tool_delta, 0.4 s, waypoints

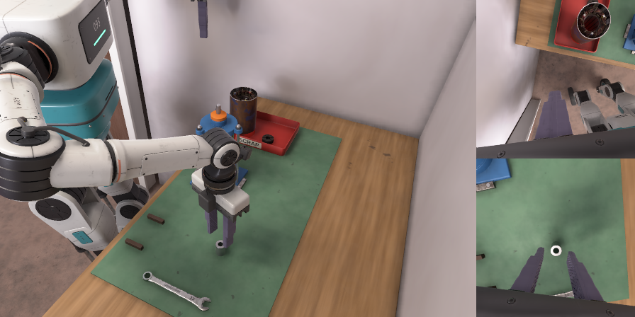R -26 660 495, 0 100 0, 70 0 -71, 44. L -104 435 1139, 0 100 0, -9 0 -100, 0. Base. Camera 737, 2 65 76, 100 -2 0

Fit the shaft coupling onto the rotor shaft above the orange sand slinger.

R501501551500500500497 L500500500 B500500500
